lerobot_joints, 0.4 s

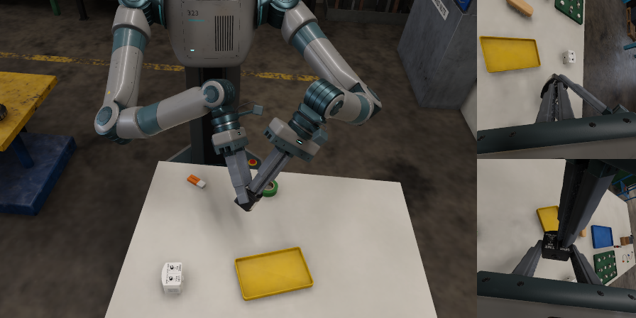R joints 65 8 -58 101 -149 92 -7, 724 82 162, 65 26 -71, 75 -34 57, 59. L joints 65 31 -41 95 -105 85 61, 726 105 196, 32 -56 -76, 8 -79 61, 6. Torso joints 658. Camera 1311 9 888, -70 6 -71, 6 100 3
{"right_j1.pos": 65.3, "right_j2.pos": 7.9, "right_j3.pos": -57.6, "right_j4.pos": 100.6, "right_j5.pos": -148.9, "right_j6.pos": 92.3, "right_j7.pos": -7.0, "right_grip.pos": 46, "left_j1.pos": 65.1, "left_j2.pos": 30.5, "left_j3.pos": -41.2, "left_j4.pos": 95.0, "left_j5.pos": -104.9, "left_j6.pos": 85.1, "left_j7.pos": 60.9, "left_grip.pos": 5, "t1.pos": 657.6}

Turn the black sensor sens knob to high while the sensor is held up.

{"right_j1.pos": 65.3, "right_j2.pos": 7.9, "right_j3.pos": -57.6, "right_j4.pos": 100.7, "right_j5.pos": -148.9, "right_j6.pos": 92.3, "right_j7.pos": -6.9, "right_grip.pos": 38, "left_j1.pos": 67.5, "left_j2.pos": 32.5, "left_j3.pos": -45.8, "left_j4.pos": 95.0, "left_j5.pos": -102.5, "left_j6.pos": 81.7, "left_j7.pos": 9.2, "left_grip.pos": 0, "t1.pos": 657.7}
